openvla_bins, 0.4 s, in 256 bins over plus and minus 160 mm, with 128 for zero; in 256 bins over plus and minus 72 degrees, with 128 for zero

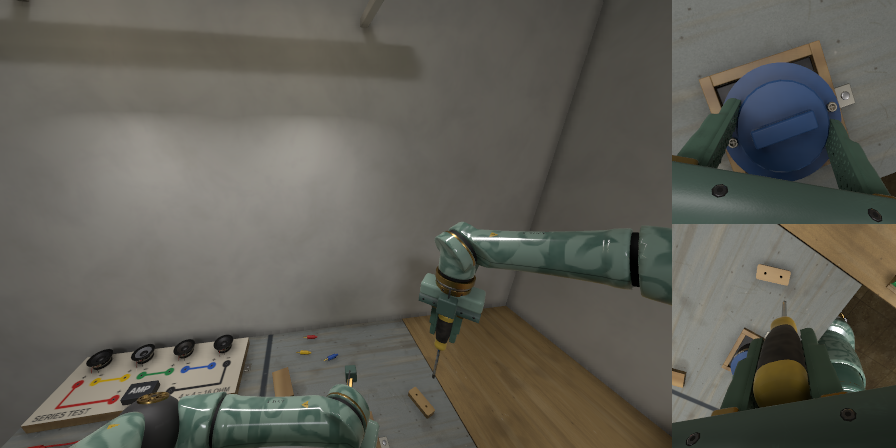R 235 236 492, 2 93 37, 81 20 -55, 29. L 39 473 507, 14 73 66, 93 14 -34, 71. Base. Camera 687, 0 -94 -35

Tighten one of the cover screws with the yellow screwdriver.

128 128 128 128 128 128 0 128 129 129 128 128 128 143 128 128 128
